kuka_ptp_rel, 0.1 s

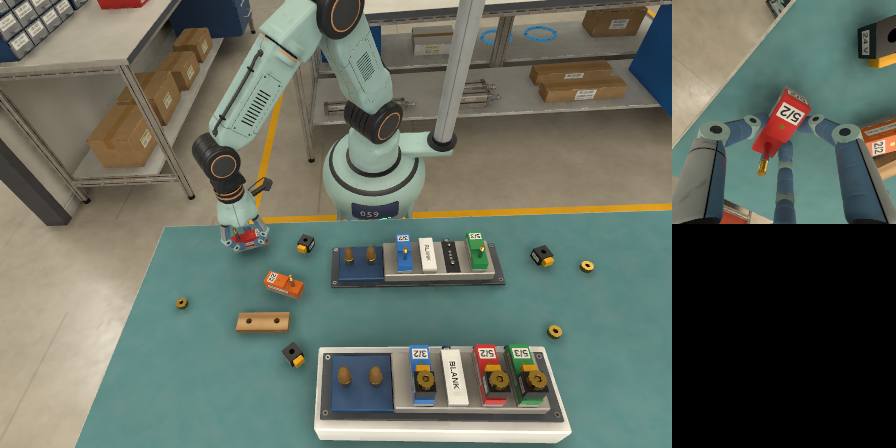R joints 47 11 112 11 49 -71, 283 -310 43, 1 0 -100, 96 29 1, 32, tips 0 -28 147, 18 13 146, -18 13 145. Torso joints 157. Base. Camera 857 -22 758, -65 -8 -76, -3 100 -8

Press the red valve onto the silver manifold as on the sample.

PTP_REL {A1 -1.37, A2 -3.82, A3 2.70, A4 -0.23, A5 -1.53, A6 -0.33}
GRIP(17.4)
SET_index({index_x 1.0, index_y -0.3, index_z -0.1})
SET_middle({middle_x -1.2, middle_y -0.3, middle_z 0.0})
